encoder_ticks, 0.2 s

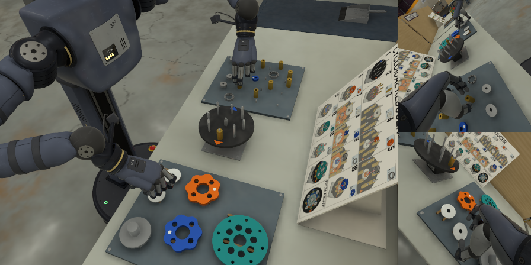R joints 57 82 -64 128 67 -52 26, 449 -286 33, 0 0 -100, 90 43 0, 32, tips 15 15 108, 16 79 109, 6 43 75, -10 40 66, -22 39 60. L joints 69 69 -73 117 98 -57 -27, 449 208 41, 0 0 -100, -35 94 0, 26, tips 14 -27 124, 23 -67 125, 6 -68 125, -10 -40 66, -21 -39 59. Torso joints 644. Base. Camera 830 -571 707, -41 55 -73, 85 51 -9
2693,2981,1315,3505,2808,1451,2339,32,15,15,108,16,79,109,6,43,75,-10,40,66,-22,39,60,2838,2828,1217,3378,3168,1395,1739,26,14,-27,124,23,-67,125,6,-68,125,-10,-40,66,-21,-39,59,644,0,0,2048

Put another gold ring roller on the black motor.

2693,2981,1315,3505,2808,1451,2339,32,15,14,108,16,79,109,6,44,75,-10,41,66,-21,39,60,2820,2825,1210,3373,3153,1413,1732,26,15,-27,124,23,-67,125,6,-68,125,-10,-40,66,-21,-39,59,644,0,0,2048
